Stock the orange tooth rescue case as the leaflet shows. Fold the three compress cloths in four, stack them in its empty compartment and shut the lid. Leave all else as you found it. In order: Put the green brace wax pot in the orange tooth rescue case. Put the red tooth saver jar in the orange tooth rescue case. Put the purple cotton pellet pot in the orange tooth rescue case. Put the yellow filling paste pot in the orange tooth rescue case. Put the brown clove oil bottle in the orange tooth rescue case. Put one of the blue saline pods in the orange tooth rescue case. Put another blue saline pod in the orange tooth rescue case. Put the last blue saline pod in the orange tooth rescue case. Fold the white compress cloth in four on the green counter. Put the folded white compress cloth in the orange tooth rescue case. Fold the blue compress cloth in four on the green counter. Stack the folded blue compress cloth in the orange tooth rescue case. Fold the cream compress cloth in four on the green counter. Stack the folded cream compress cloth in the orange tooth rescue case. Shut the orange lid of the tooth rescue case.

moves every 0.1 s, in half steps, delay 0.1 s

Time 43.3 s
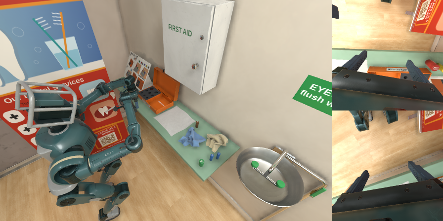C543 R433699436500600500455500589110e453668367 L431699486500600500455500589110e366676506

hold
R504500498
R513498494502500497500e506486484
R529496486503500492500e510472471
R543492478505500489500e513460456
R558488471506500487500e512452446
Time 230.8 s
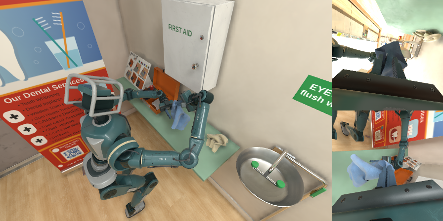C543 R510649424438561549453421539002e522665343 L506693436540524411591500541026e415694509

L511504481
L506502487
hold
hold
hold
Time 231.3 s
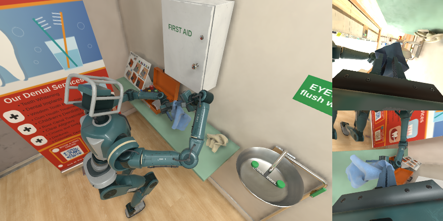C543 R510649424438561549453421539002e522665343 L508694433540524412591500541026e417695507

hold
hold
hold
L500500500500500500491
hold
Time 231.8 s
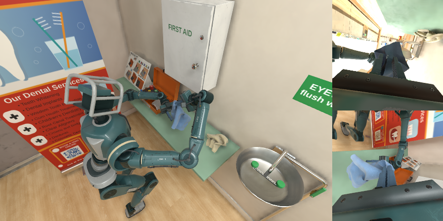C543 R510649424438561549453421539002e522665343 L508694433540524412591500541025e417695507

hold
hold
L500500500500500500491
L500500500500500500491
hold
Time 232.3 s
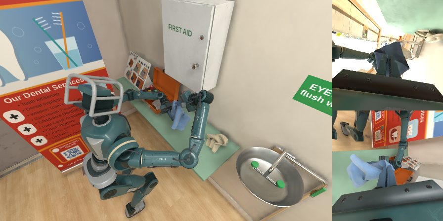C543 R510649424438561549453421539002e522665343 L508694433540524412591500541006e417695507

L500500500500500500495
hold
hold
hold
hold
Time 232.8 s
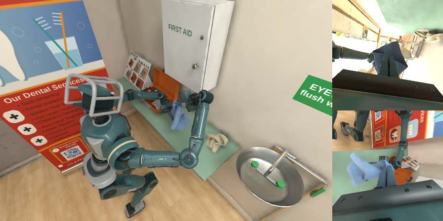C543 R510649424438561549453421539002e522665343 L508694433540524412591500541002e417695507

hold
hold
hold
hold
hold
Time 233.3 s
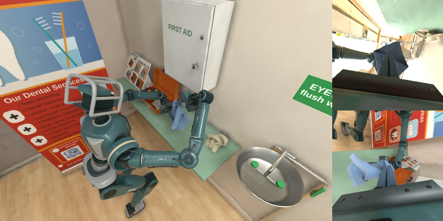C543 R510649424438561549453421539002e522665343 L508694433540524412591500541002e417695507

hold
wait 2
R501502498 L499498502
R502504497498504503500 L499494504503498499500
R506506494496508507500 L496486509508494498500
R507508493492512509500 L494480513512492496500e484462521
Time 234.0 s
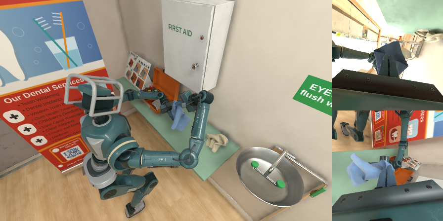C543 R510650423438561550455421541002e522665342 L508693434541525412591499542002e416693508

R507512493491516511500 L493476514514490497500e483452522
R507514493489518512500 L492474516516490498500e485452519
R509514494488518514500 L492472516517490497500
R509514494488518514500 L493470517518490495500
R508516496490520515500 L493472517518488495500
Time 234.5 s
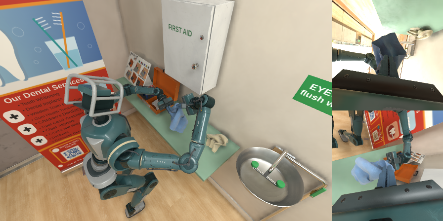C543 R512653422440559554470421554002e521667337 L506686438549536421586490549002e412681513

R506516494490520515500 L493472517517488497500
R507514497488518514500 L493472517517488497500
R506516499488518514500 L494472516517490497500
R506516499488520514500 L494472516517490497500
R506516499488520514500 L494472516518490498500
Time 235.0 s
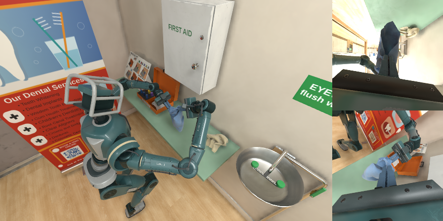C543 R514657421442557558489424564002e520669333 L504679442558544431581480555002e409671515

R504516501488518514500 L494470516518488498500
R503516502490518515500 L494472516517488497500
R503516502490518515500 L494472516517490497500
R503518502490518515500 L496472514517490497500e489456495
R502518504490518515500 L496472514517492499500e490454493
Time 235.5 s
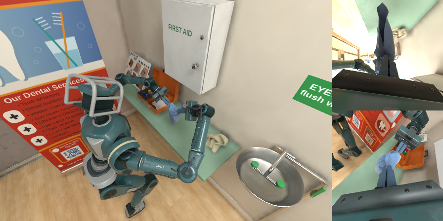C543 R515661421444556562510431572002e519670329 L503671446565552445575469559002e406660515

R501516506492518516500 L494472513516492501500
R500516507491518518500 L496472514515492503500
R499518509491516518500 L496474514516492501500
R499518512492516519500 L496472514516492501500
R498516513493518517500 L496472514516492501500
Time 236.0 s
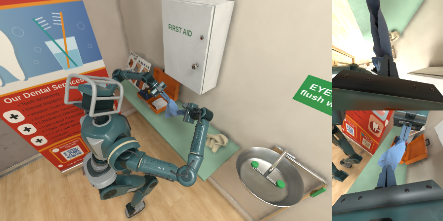C543 R515666423446553566534442574002e518673325 L501663450569561460570460559002e404648513

R497518512492518516500 L498472513516492501500
R496518514491516518500 L498472513516492501500
R494518516491516518500e499500494 L498472513516492501500
R495518518491518518500e498496492 L497472515516492501500
R495518518492518516500 L498472513516492501500
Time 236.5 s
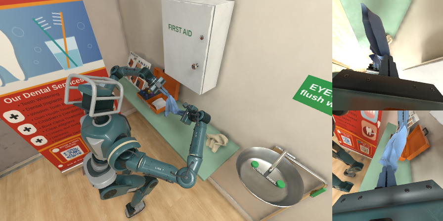C543 R514670427448550570552454572002e518674324 L501657453570566473567453558002e404641510

R494520520493516517500 L498472513516492501500
R493520522492516519500 L498472513516490501500
R491520521491518518500 L498472513514490500500
R492518519490516515500 L499474512513492502500
R496516517492514512500 L499476512512494501500
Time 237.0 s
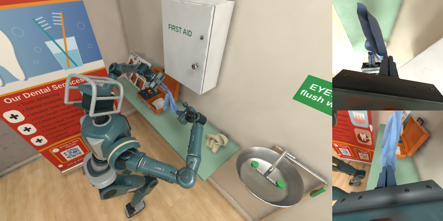C543 R512676433452547574571470564002e518674324 L500649457571570490563445555002e404632505

R497514512494510508500 L500482507507496500500
R497512508497506505500 L498486506506498499500
R499510502496502502500
L499494502
hold
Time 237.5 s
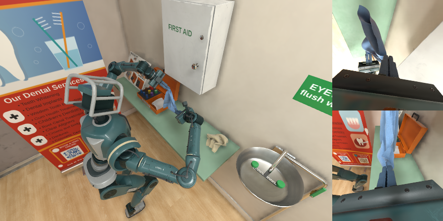C543 R511677435454546576576476560002e518675324 L500646458570571495562443553002e405630503

hold
hold
hold
hold
hold
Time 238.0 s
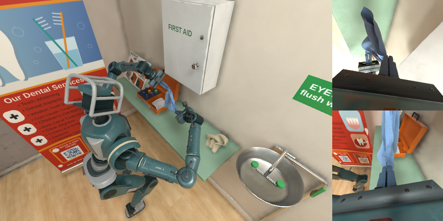C543 R511677435454546576576477560002e518675324 L500646458570571495562442553002e405630503

hold
hold
hold
hold
hold
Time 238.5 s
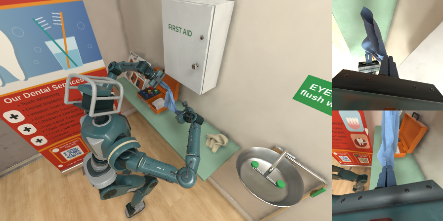C543 R511677435454546576576477560002e518675324 L500646458570571495562442553002e405630503

hold
hold
hold
hold
hold
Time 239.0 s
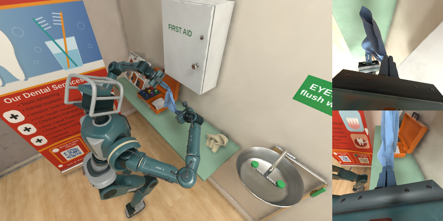C543 R511677435454546576576477560002e518675324 L500646458570571495562442553002e405630503

hold
hold
R502506497498500499509
hold
R501502498
hold
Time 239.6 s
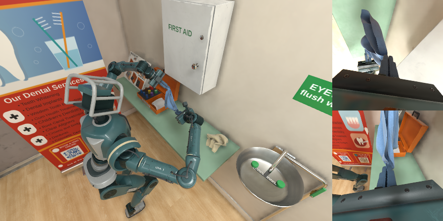C543 R511678435454547576576477561002e518675324 L500645458571571495561442554002e404630503

R500500500
R501502498
R502504497
R503506495
R502506494498500499500
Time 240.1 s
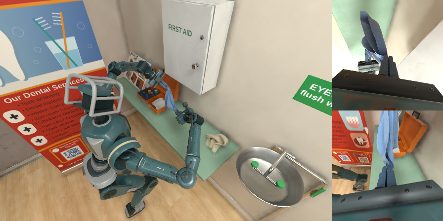C543 R511679435454546576576477561002e517675324 L500646458570571495562442554002e404630503

R501506496
R501506496
R502508497
R502506497
R502506497
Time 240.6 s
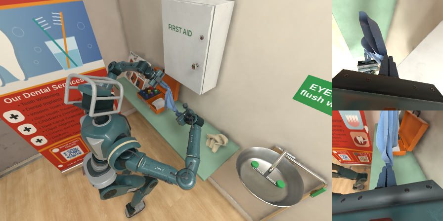C543 R511680434454547575576477561002e517675323 L500646458570571495562442554002e404630503

R502506497
hold
R501500498
hold
hold
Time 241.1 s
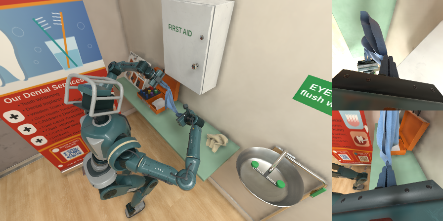C543 R512681433454547575576477561002e517676322 L500646458570571495562442554002e404630503

hold
R500500500499500497490 L499500502500498500500
R499496502499502494500 L496500502
R495492504498506492500 L494502506504498501500
R494490506496508488500 L493502507507496500500e489490498
R496486507497510483500 L490504508507496500500e488488497
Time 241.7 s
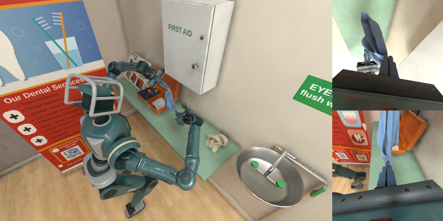C543 R511680434458550576576474559002e517675322 L499646459570571498561441553002e404630503

R496484507496512481500 L487506508507496500500
R494484508494512479500 L489508509506494502500
R494484508494512479500 L489506509507494500500
R496484507496512481500 L489508509509494501500
R494484506496512481500 L488508511509496501500
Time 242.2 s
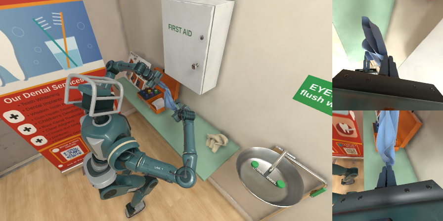C543 R510675436478560577577461551002e517668322 L496648462570571507558438552002e401628503

R494486506495512482500 L489508509508496503500
R496486507493512481500 L489508509507494500500
R498484506494512479500 L489508509507494500500
R497484505494512479500 L489508509507494500500
R497486505496512481500 L489510509509496501500
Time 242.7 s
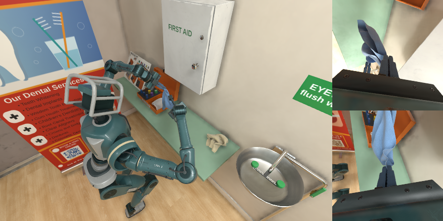C543 R509672437496565576575451546002e517663325 L493650464569571514557435551002e399627503

R497486505496512481500 L489510509509496501500
R497486505493512481500 L489510509508494503500
R496488502491512482500 L489510509508494503500
R496488502488512482500 L489512509508494503500
R496488502488512482500e498462528 L489512509508496503500
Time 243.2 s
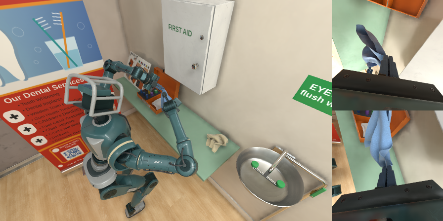C543 R508668438518569570570441541002e518655331 L490653467566571523555432548002e398626502

R498488503488512482500 L489512509508496506500
R499488502487512484500 L489512509508494506500
R497488501487512484500 L490514508509494504500
R497488501488512482500 L489514509508496503500
R497488501488512482500 L489514509508496503500
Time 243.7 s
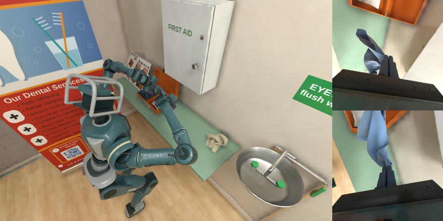C543 R507665438534572560565436541002e517648338 L487656469563571531556431546002e398625502

R500488500488512485500 L488514511509494504500
R500488500488512485500 L489516509508494506500e497490493
R498488499487510484500 L490514508507494504500
R497488501488510485500 L490514508508496503500
R498492499490510486500 L491514506508496503500
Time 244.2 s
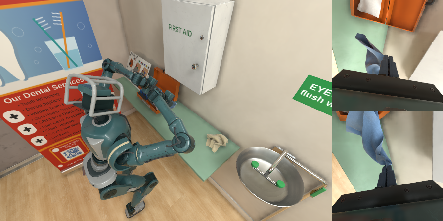C543 R507662438552572546559431542002e514638348 L484660471558571540556430543002e397623500

R500494500494506491500 L494510506
R500496500496504495500 L496506502502498501500
L499502502
R500500500499500497500
hold
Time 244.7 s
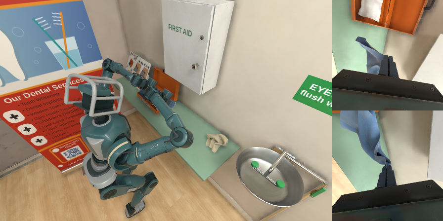C543 R507661438557571542557429542002e513635351 L483662472557571542557429543002e397623500

hold
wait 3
L499500502500500500509
L498500503
L496500507
L496500507
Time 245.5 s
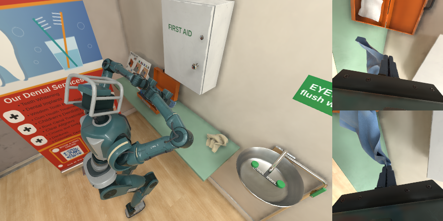C543 R507661438557571542557429542002e513635351 L483662473557571542557429543002e397624501

L494500506
L494500506
L494500508
L494500508
L496500507
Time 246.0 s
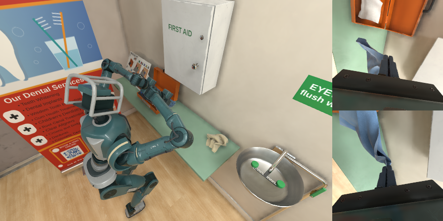C543 R507661438557571542557429542002e513635351 L481662475557571542557429543002e395624502

L496500507
L496500507
L496500507
L496500507502502501500
L494500508
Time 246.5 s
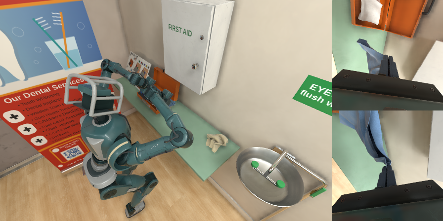C543 R507661438557571542557429542002e513635351 L480662477557571542557429542002e393625503

L494500508500500500500
L496500507
L496500507
L496500507
L496500507
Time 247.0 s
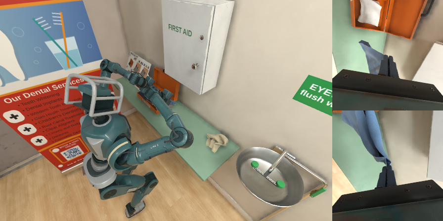C543 R507661438557571542557429542002e513635351 L479662478557571542557429542002e391626504

hold
hold
hold
hold
hold
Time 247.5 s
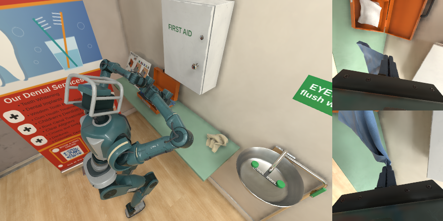C543 R507661438557571542557429542002e513635351 L478662479557571542557429542002e391626505

hold
hold
hold
hold
L496500502
L494500506
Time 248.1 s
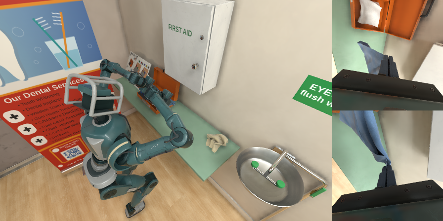C543 R507661438557571542557429542002e513635351 L478662479557571542557429542002e390626505

L494500508
L494500508
L494500508
L493500507
L494500506
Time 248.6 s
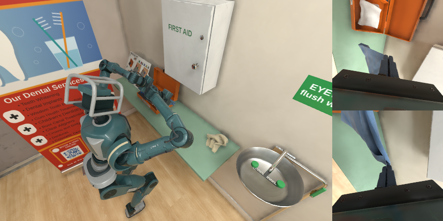C543 R507661438557571542557429542002e513635351 L477662481557571542557429542002e389627506

L496500507
L494498508
L494500508
hold
L498500503
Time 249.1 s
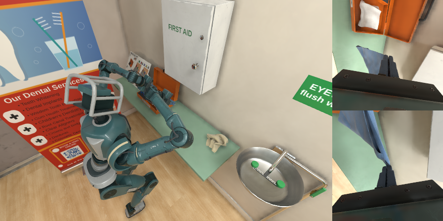C543 R507661439557571543557429542002e513635351 L476662482557571542557429542002e387628507

hold
hold
hold
hold
hold
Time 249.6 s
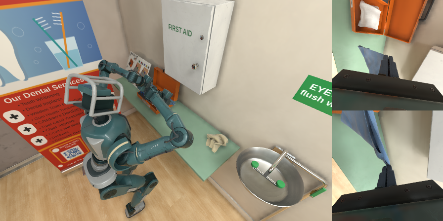C543 R507661439557571543557429542002e513635351 L476662482557571542557429542002e387629507

hold
hold
hold
hold
L498500503
L497500505
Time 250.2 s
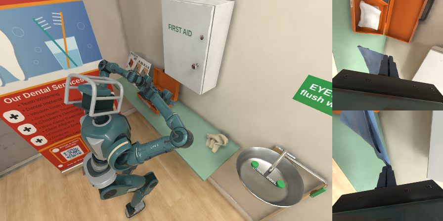C543 R507661439557571543557429542002e513635351 L476662482557571542557429542002e386629507

L496500507
L496500507503498499500
hold
L497500505
L496500507
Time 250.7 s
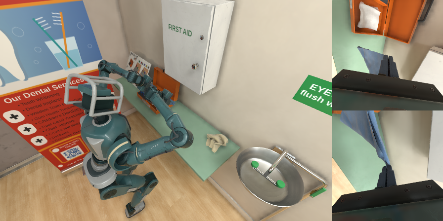C543 R507661439557571543557429542002e513635351 L475662483557570542557429541002e386629507

L494500508
hold
L497500505
hold
hold
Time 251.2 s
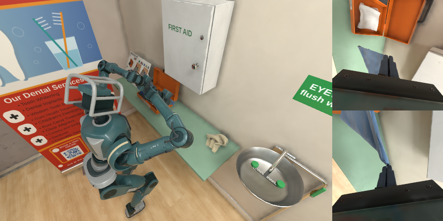C543 R507661439556571543557429542002e513635351 L474662484557570542557429541002e385629508

hold
hold
hold
hold
hold
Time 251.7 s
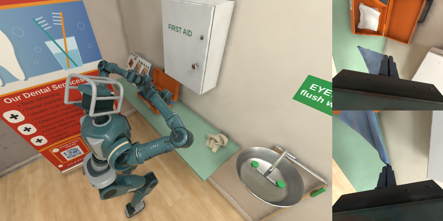C543 R507661439556571543557429542002e513635351 L474662484557570542557429541002e385629508

hold
L497500505499498502500
hold
L497500508e495496497
L497502508
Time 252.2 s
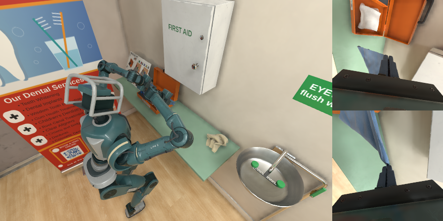C543 R507661439556571543557429542002e513635351 L474662484557571542557429542002e385629508

L497500505
hold
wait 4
L496502507
L494502508501498503500
hold
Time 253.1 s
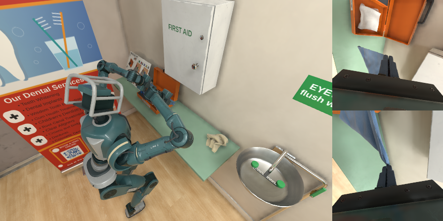C543 R507661439556571543557429542002e513635351 L474662485557571542557429542002e384629508

L497500505
hold
hold
hold
L496500507503496499500
hold
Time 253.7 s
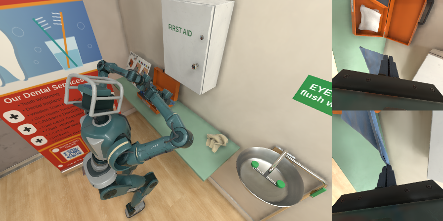C543 R506661439556571543556429542002e513636351 L474662485557571542557430542002e383629508

L497500508
hold
L497500505
hold
hold
hold
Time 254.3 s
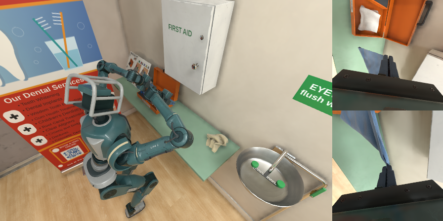C543 R506661439556571543556429542002e513636351 L473662486557571543557429542002e383629508

hold
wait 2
L496502507
L494502508500500500500
hold
hold
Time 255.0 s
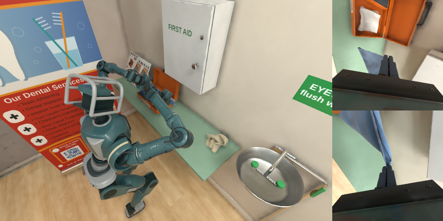C543 R507661439557571543557429542002e513635351 L473662487557571542557429542002e382630509

hold
hold
hold
hold
hold
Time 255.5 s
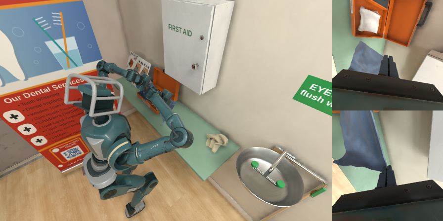C543 R507661438557571542557429542002e513635351 L473662487557571542557429542002e382630509

hold
hold
hold
hold
hold
